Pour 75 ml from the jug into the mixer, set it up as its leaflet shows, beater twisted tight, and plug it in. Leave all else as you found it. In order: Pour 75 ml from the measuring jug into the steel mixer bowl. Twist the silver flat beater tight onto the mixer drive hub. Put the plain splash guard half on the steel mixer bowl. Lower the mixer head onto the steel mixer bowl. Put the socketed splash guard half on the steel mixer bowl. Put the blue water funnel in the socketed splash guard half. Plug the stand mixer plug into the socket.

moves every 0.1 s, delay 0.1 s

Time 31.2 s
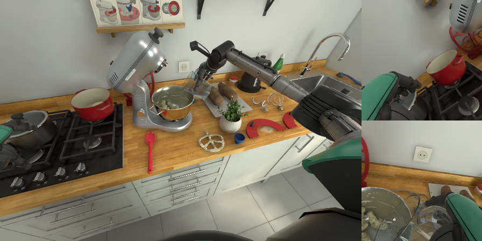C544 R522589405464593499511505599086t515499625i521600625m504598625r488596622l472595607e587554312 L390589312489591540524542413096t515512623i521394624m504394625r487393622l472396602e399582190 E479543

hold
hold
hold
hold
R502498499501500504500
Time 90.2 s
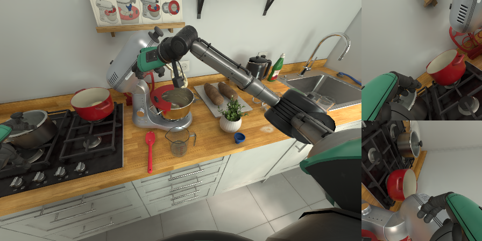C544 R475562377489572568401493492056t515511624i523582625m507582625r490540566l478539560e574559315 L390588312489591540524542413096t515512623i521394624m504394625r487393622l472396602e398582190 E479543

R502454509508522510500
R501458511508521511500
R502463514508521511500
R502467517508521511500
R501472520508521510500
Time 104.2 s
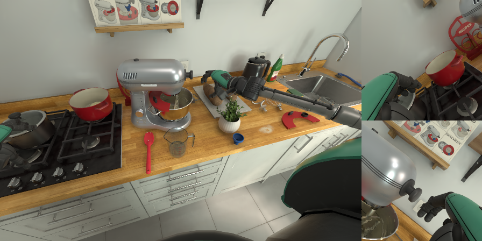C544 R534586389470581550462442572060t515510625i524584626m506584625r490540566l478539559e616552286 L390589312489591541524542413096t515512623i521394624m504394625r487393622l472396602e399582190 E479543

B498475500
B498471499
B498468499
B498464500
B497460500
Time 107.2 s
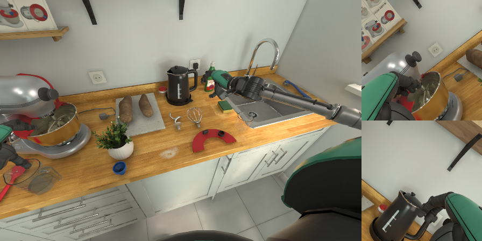C544 R534586389470581550462442572060t515510625i524584626m506584625r490540566l478539559e615552286 L390588312489591540524542413096t515512623i521394624m504394625r487393622l472396602e398582190 E479543

B499488500
B499492500
hold
hold
hold
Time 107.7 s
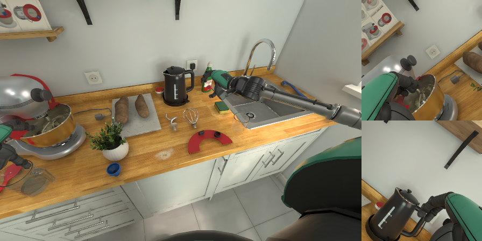C544 R534586389470581550462442572060t515510625i524584626m506584625r490540566l478539559e615552286 L390588312489591541524542413096t515512623i521394624m504394625r487393622l472396602e398582190 E479543

hold
hold
hold
R501500500
hold
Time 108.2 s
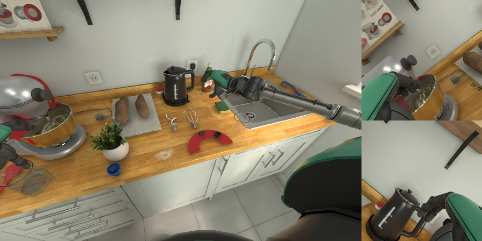C544 R534586389470581550462442572060t515510625i524584626m506584625r490540566l478539559e616552286 L390589312489591540524542413096t515512623i521394624m504394625r487393622l472396602e398582190 E479543

hold
hold
hold
hold
hold
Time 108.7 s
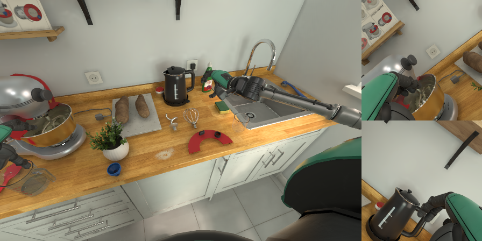C544 R534586389470581550462442572060t515510625i524584626m506584625r490540566l478539559e616552286 L390589312489591541524542413096t515512623i521394624m504394625r487393622l472396602e399582190 E479543

hold
R503506498497497499500t500504500i500496500m500495500
R506513497495494497500
R509516497494493497500t501500500i500500499m500499500
R510517496493492497500t501508499i500496499m500497499r500500499
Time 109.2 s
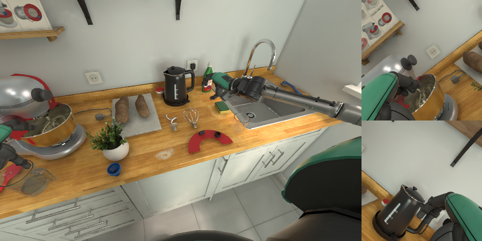C544 R535590388469584544457446572053t515513625i524581626m506580625r490540566l478539559e616550287 L390589312489591541524542413096t515512623i521394624m504394625r487393622l472396602e399582190 E479543

R510517496493492497500t500501500i500498500m500499500r500501500
R510517496493493497500t500506499i500496500m500496499
R509518496493492497500t499498500i500500501m500500501r500500501
R509518496493491496500
R508518495493491496500i500501500
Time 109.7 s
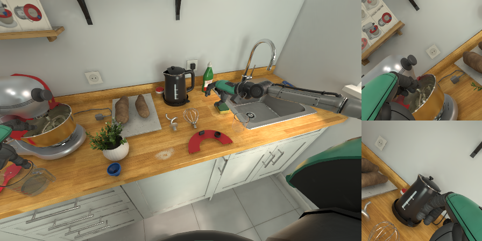C544 R541600385469591529444458571048t515516624i524579625m506579625r490540566l478539559e616545288 L390589312489591541524542413096t515512623i521394624m504394625r487393622l472396602e399582190 E479543

R510522494492490496500
R514531493488487495500
R517538492485483493500
R518540491485482493500
R517538491486483493500
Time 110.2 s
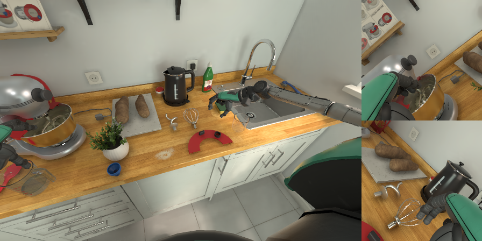C544 R548616381474597502424478561050t515514624i524579625m506579626r490540566l478539559e612552291 L390589312489591541524542413096t515512623i521394624m504394625r487393622l472396602e399582190 E479543

R515532492488485494500
R512526494490488495500
R508519495492492496500
R505513496495494497500
R503506498498497498500
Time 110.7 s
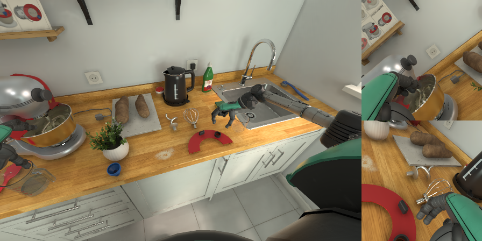C544 R555630376484597480411495545050t515514624i524579625m506579626r490540566l478539559e601561299 L390589312489591540524542413096t515512623i521394624m504394625r487393622l472396602e399582190 E479543

hold
hold
hold
hold
hold
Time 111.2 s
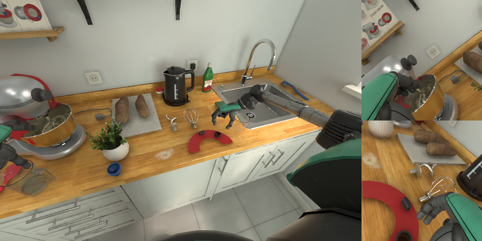C544 R555631376486597478410497544050t515514624i524579625m506579626r490540566l478539559e600561300 L390589312489591541524542413096t515512623i521394624m504394625r487393622l472396602e399582190 E479543

hold
hold
hold
hold
hold
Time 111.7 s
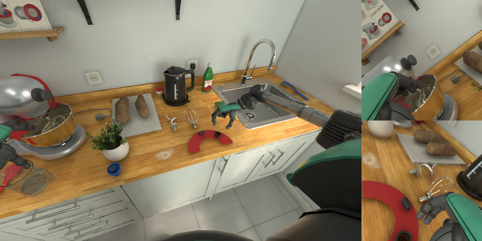C544 R555631376486597479410497544050t515514624i524579625m506579626r490540566l478539559e600561300 L390589312489591541524542413096t515512623i521394624m504394625r487393622l472396602e399582190 E479543

hold
hold
hold
hold
hold
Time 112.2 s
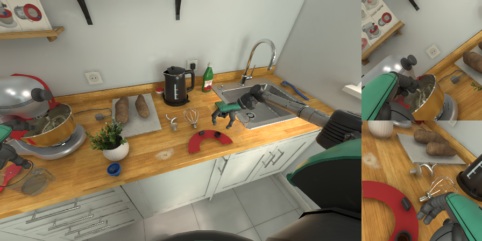C544 R555631376486597479410497544050t515514624i524579625m506579626r490540566l478539559e600561300 L390589312489591540524542413096t515512623i521394624m504394625r487393622l472396602e399582190 E479543

hold
hold
hold
hold
hold
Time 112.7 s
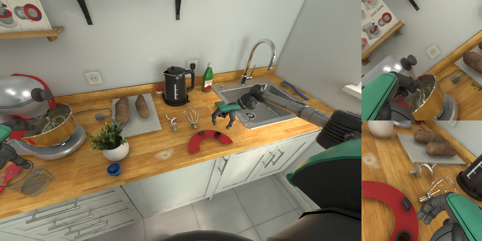C544 R555631376486597479410497544050t515514624i524579625m506579626r490540566l478539559e600561300 L390589312489591541524542413096t515512623i521394624m504394625r487393622l472396602e399582190 E479543

hold
hold
hold
hold
R500501500
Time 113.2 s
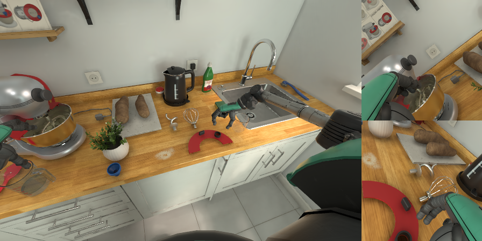C544 R555631376486597479410497544050t515514624i524579625m506579626r490540566l478539559e600561300 L390589312489591541524542413096t515512623i521394624m504394625r487393622l472396602e399582190 E479543

R498509497
R496518494
R495522494
R496520495
R498517497
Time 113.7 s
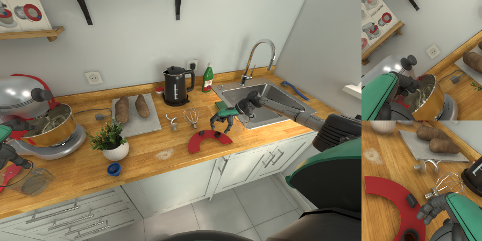C544 R553638374486597478410496544050t515514624i524579625m506579626r490540566l478539559e599564300 L390589312489591541524542413096t515512623i521394624m504394625r487393622l472396602e399582190 E479543

R499514498
R499509499
R500503499
hold
hold
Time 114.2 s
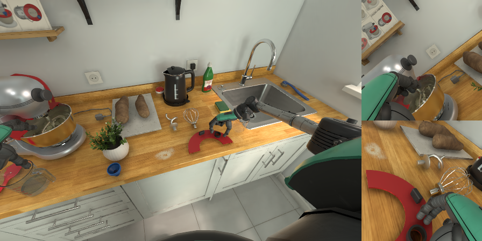C544 R553643373486597479410496544050t515514624i524579625m506579626r490540566l478539559e597567300 L390589312489591540524542413096t515512623i521394624m504394625r487393622l472396602e399582190 E479543

hold
hold
R500501500
R500503500
R500504500
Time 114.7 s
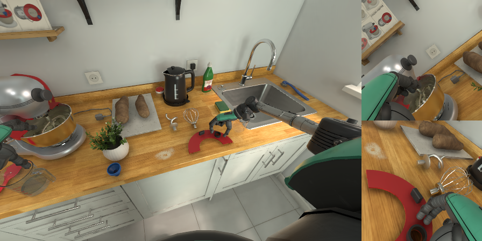C544 R553644373486597479410497544050t515514624i524579625m506579626r490540566l478539559e597567300 L390589312489591541524542413096t515512623i521394624m504394625r487393622l472396602e399582190 E479543

R500505500
R500506500
R500500500
Rm500501500
hold
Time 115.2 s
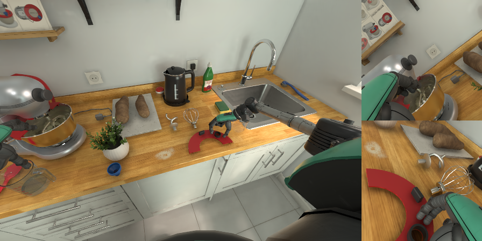C544 R553645373486597479410496544050t515514624i524579625m506579626r490540566l478539559e596568301 L390589312489591541524542413096t515512623i521394624m504394625r487393622l472396602e399582191 E479543

hold
hold
hold
hold
hold
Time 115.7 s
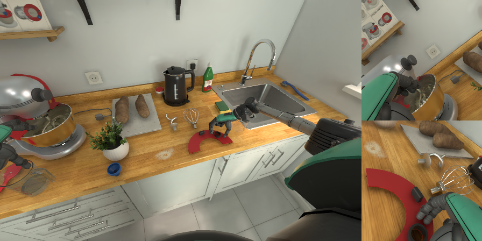C544 R553645373486597479410496544050t515514624i524579625m506579625r490540566l478539559e596568300 L390589312489591541524542413096t515512623i521394624m504394625r487393622l472396602e399582190 E479543

Rt500502500i500498500m500498500
Rt500505500i500495500m500495500
hold
Rt500505500i500495500m500495500
Rt500504500i500495500m500495500
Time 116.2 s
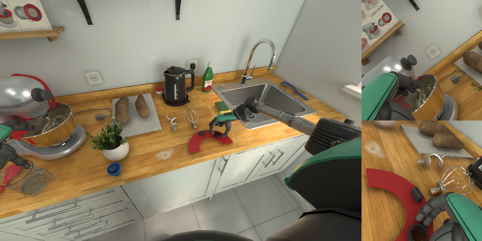C544 R553645373486597479410496544041t515519624i524574625m506575625r490540566l478539559e596568300 L390589312489591541524542413096t515512623i521394624m504394625r487393622l472396602e399582190 E479543

Ri500495500m500495500
Rt500503500i500496500m500495500
Rt500504500i500496500m500495500
Rt500504500i500496500m500495500
Rt500504500i500495500m500495500
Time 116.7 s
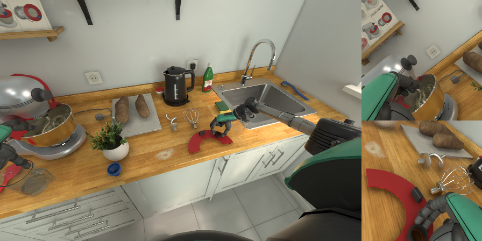C544 R553645373486597479410496544031t515523624i524568625m506568625r490540566l478539559e596568300 L390589312489591541524542413096t515512623i521394624m504394625r487393622l472396602e399582190 E479543

R501500500t500499500i500501500m500495500
Rt501509498i500497499m500497499r500500499
Rt502520495i499492498m499493497r500500497l501501498
Rt503529491i498487496m499489495
Rt502525493i498489497m499490496r500500497l501501497
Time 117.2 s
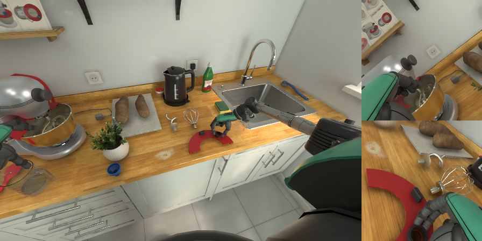C544 R553645373486597479410496544027t515525624i524566625m506566625r490540565l479539558e596568300 L390589312489591541524542413096t515512623i521394624m504394625r487393622l472396602e399582190 E479543

Rt501518495i499491497m500492497r500500497
Rr500500497l500500498
Rr500500497l500500498
Rr500500497l500500498
hold
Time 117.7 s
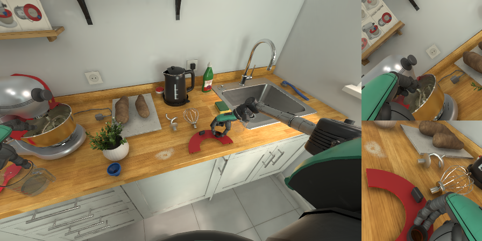C544 R553645373486597479410497544026t515525624i524566625m506566625r490540560l479540555e596568300 L390589312489591541524542413096t515512623i521394624m504394625r487393622l472396602e399582190 E479543

Rr500501497l500501498
hold
hold
Rr500501499l500501498
hold
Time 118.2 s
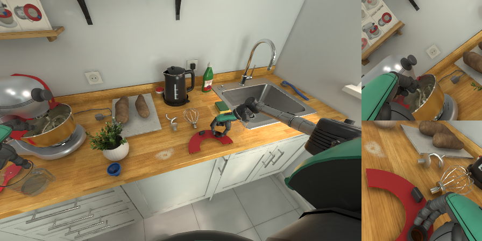C544 R553645373486597479410497544026t515525624i524566625m506566625r490541557l478541552e596568300 L390589312489591541524542413096t515512623i521394624m504394625r487393622l472396602e399582190 E479543

hold
Rr499501499
hold
hold
hold
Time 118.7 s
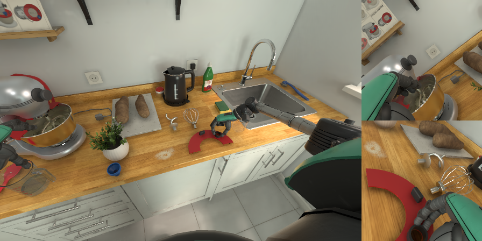C544 R553645373486597479410497544026t515525624i524566625m506566625r490542556l478542551e596568300 L390589312489591541524542413096t515512623i521394624m504394625r487393622l472396602e399582190 E479543

hold
hold
hold
hold
hold
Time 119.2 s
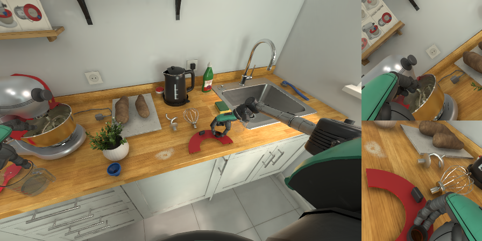C544 R553645373486597479410497544026t515525624i524566625m506566625r490542556l478542551e596568300 L390589312489591541524542413096t515512623i521394624m504394625r487393622l472396602e399582190 E479543

hold
hold
hold
hold
hold
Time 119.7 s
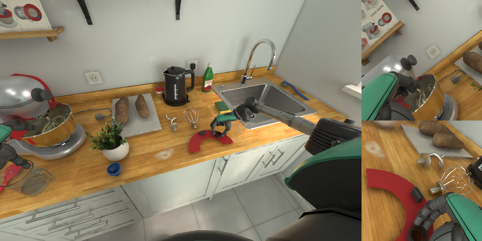C544 R553645373486597479410497544026t515525624i524566625m506566625r490542556l478542551e596568300 L390589312489591541524542413096t515512623i521394624m504394625r487393622l472396602e399582190 E479543

R500493499
R500486499
R501477497
R501470495
R500462496499503501500t502519495i498490498r500501500
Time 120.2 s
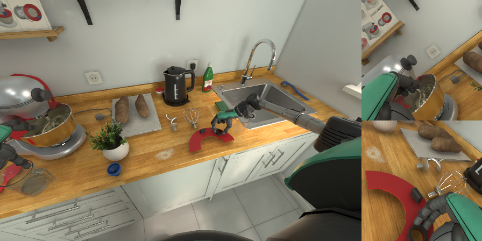C544 R553636372486597479410497544026t515525624i524566625m506566625r490542556l478542551e601563298 L390589312489591540524542413096t515512623i521394624m504394625r487393622l472396602e399582190 E479543

R498455498499507501500t502522493i498489497m500490496
R495448503500513500500t502524492i498487496
R492444506500517500500t503526492m500489496
R490441508500519501500
R490441508500520501500m499488495
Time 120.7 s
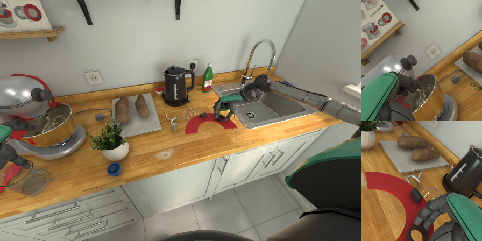C544 R551612373482597482421497561026t515526624i524566625m507566625r490543556l478542551e610553294 L390589312489591540524542413096t515512623i521394624m504394625r487393622l472396602e399582190 E479543

R490441508500520501500
R491443508499520501500
R492448507499518501500
R493456506500515501500e501488501
R494467505500511501500
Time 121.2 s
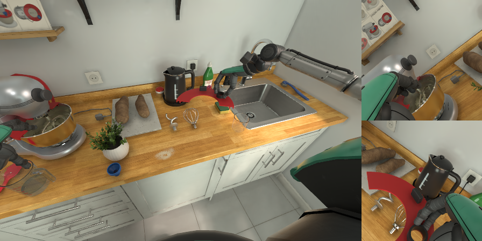C544 R546583378477597489447497585026t515526624i524566625m506566625r490543556l478542551e614544291 L390589312489591540524542413096t515512623i521394624m504394625r487393622l472396602e399582190 E479543

R496477503500508501500
R497489501
R500495500500502500500
R500499500
hold
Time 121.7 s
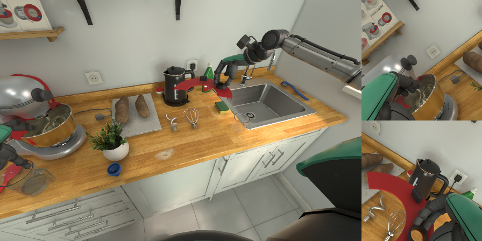C544 R544575379475596491456497590026t515526624i524566625m506566625r490543556l478542551e614542292 L390589312489591540524542413096t515512623i521394624m504394625r487393622l472396602e399582190 E479543

R500500500
hold
hold
hold
hold
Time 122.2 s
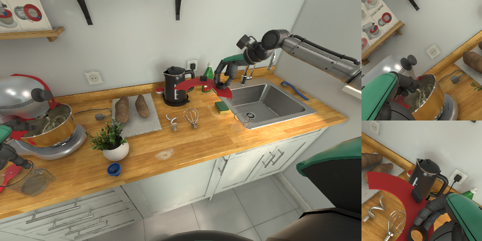C544 R544575379475596491456497590026t515526624i524566625m506566625r490543556l478542551e614542292 L390589312489591540524542413096t515512623i521394624m504394625r487393622l472396602e399582190 E479543

hold
hold
hold
hold
hold
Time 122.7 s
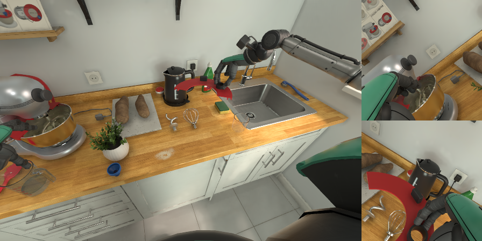C544 R544575379475596491456497590026t515526624i524566625m506566625r490543556l478542551e614542292 L390589312489591540524542413096t515512623i521394624m504394625r487393622l472396602e399582190 E479543

hold
hold
Rt502525492i497486496m500489496
hold
hold
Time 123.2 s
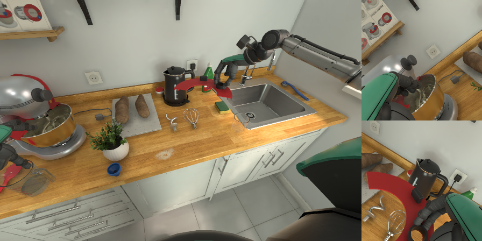C544 R544575379475596491456497590026t515526624i524566625m506566625r490543556l478542551e614542292 L390589312489591540524542413096t515512623i521394624m504394625r487393622l472396602e399582190 E479543

hold
hold
hold
hold
hold
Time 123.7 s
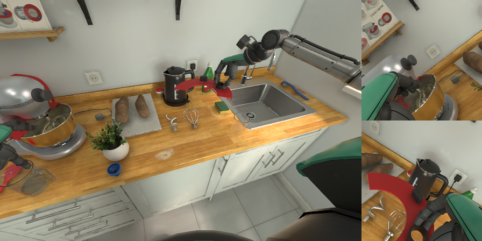C544 R544575379475596491456497590026t515526624i523566626m506566625r490543556l478542551e614542292 L390589312489591540524542413096t515512623i521394624m504394625r487393622l472396602e399582190 E479543

hold
hold
hold
hold
hold
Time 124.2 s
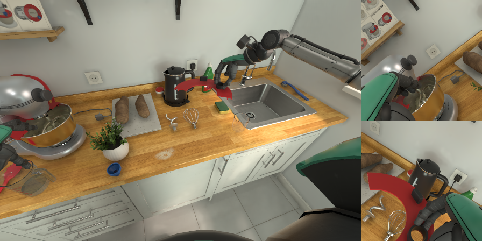C544 R544575379475596491456497590026t515526624i523566626m506566625r490543556l478542551e614542292 L390589312489591540524542413096t515512623i521394624m504394625r487393622l472396602e399582190 E479543

hold
Rt501525492i498486495
hold
hold
hold
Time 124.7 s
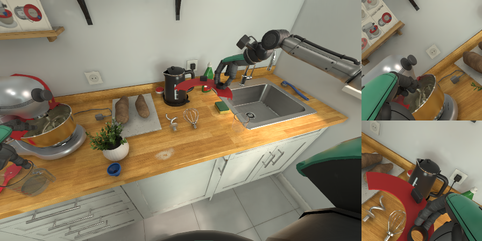C544 R544575379475596491456497590026t514526624i523566625m506566625r490543556l478542551e614542292 L390589312489591540524542413096t515512623i521394624m504394625r487393622l472396602e399582190 E479543

hold
hold
hold
hold
hold
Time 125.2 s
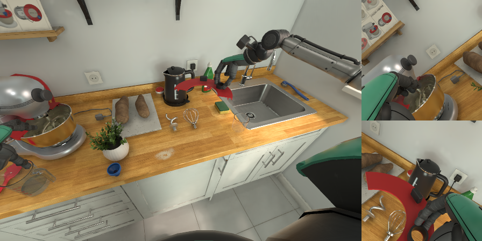C544 R544575379475596491456497590026t514526624i523566625m506566625r490543556l478542551e614542292 L390589312489591540524542413096t515512623i521394624m504394625r487393622l472396602e399582190 E479543

hold
hold
hold
hold
hold
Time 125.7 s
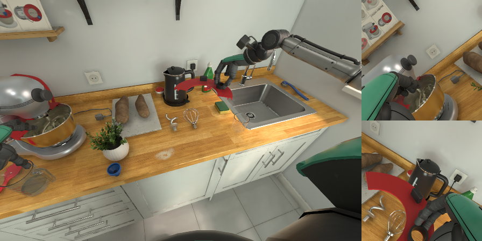C544 R544575379475596491456497590026t514526624i523566625m506566625r490543556l478542551e614542292 L390589312489591540524542413096t515512623i521394624m504394625r487393622l472396602e399582190 E479543

hold
hold
hold
B500503500
B500508500
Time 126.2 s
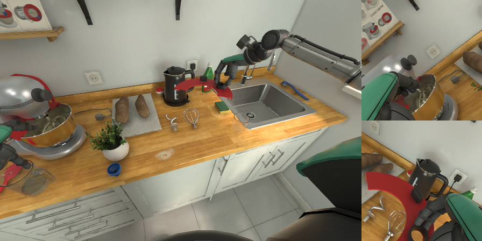C544 R544575379475596491456497590026t514526624i523566625m506566625r490543556l478542551e614542292 L390589312489591540524542413096t515512623i521394624m504394625r487393622l472396602e399582190 E479543

B500514500
B500519500
B500525500
B500529499
B500534499
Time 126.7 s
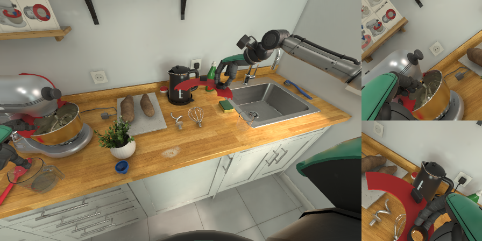C544 R544575379475596491456497590026t514526624i523566625m506566625r490543556l478542551e615542292 L390589312489591540524542413096t515512623i521394624m504394625r487393622l472396602e400582191 E479543

B500538500
B500542500
B500546499
B500550499
B500553500
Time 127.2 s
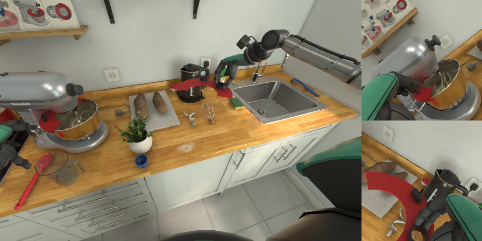C544 R544575379475596491456497590026t514526624i523566625m506566625r490543556l478542551e616542293 L390589312489591540524542412096t515512623i521394624m504394625r487393622l472396602e401582191 E479543

B500555500
B501557499
B501559499
B500560500
B500561500
